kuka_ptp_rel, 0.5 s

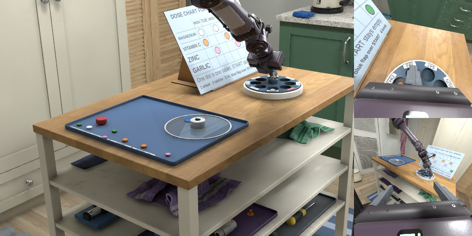R joints -8 48 -5 92 -75 34 165, 356 -198 184, 9 97 -23, 96 -2 28, 110. L joints 38 46 -74 74 -13 -9 -116, 593 203 44, 62 -33 -71, -47 -88 0, 0. Torso joints 893. Base. Camera -1182 375 564, 93 9 -36, 8 -100 -4

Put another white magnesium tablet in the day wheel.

R: PTP_REL {A1 0.19, A2 -0.05, A3 -0.12, A4 -0.09, A5 -0.01, A6 -0.08, A7 0.07}
L: PTP_REL {A1 -0.86, A2 -0.21, A3 -0.39, A4 -1.04, A5 1.18, A6 0.93, A7 -0.50}
